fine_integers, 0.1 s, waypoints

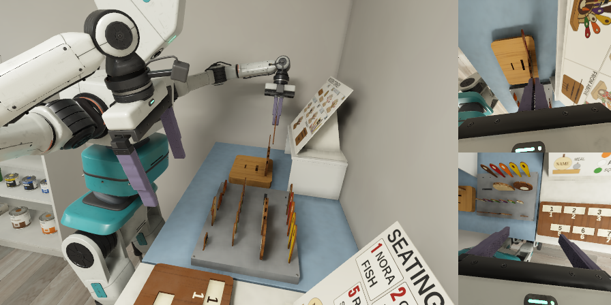R 314 -294 280, 17 26 -95, 3 -97 -25, 128. L 478 445 207, 3 -38 -92, 100 7 0, 3. Base. Camera 529 -724 531, -19 90 -39, 97 24 7
31389,-29434,28031,-28719,-50,-2499,12800,47817,44488,20651,19278,20677,-3870,331,0,0,0

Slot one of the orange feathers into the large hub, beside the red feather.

31415,-29378,28003,-28797,-36,-2409,12800,46522,50124,19322,19373,20803,-3741,0,13,0,4
